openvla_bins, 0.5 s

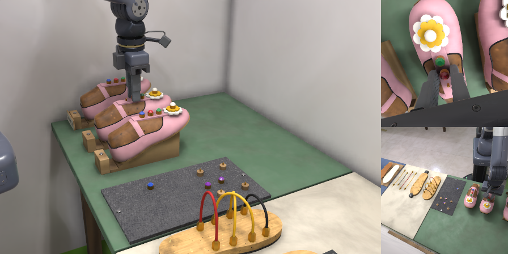R -146 -84 1020, -2 89 45, 48 40 -78, 20. Camera 508, 2 -90 -44

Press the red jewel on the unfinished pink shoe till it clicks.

128 118 123 128 128 128 45
